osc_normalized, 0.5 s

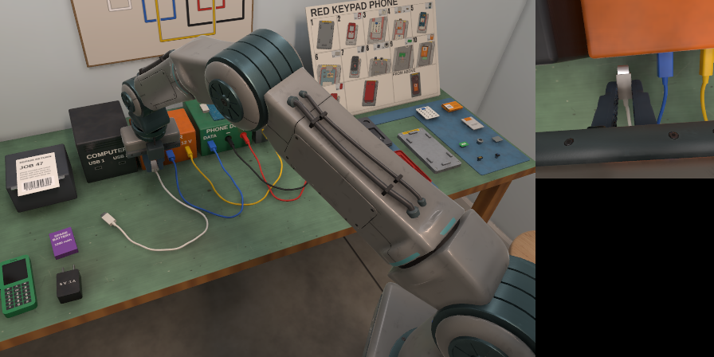R 709 -278 47, 17 -16 -97, -69 -73 0, 15. Base. Camera 217 328 718, 25 -69 -68, -92 -39 5

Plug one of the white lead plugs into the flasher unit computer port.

[0.048, -0.052, 0.011, 0.000, 0.000, 0.014, 1.00, 0.000, 0.000, 0.000]
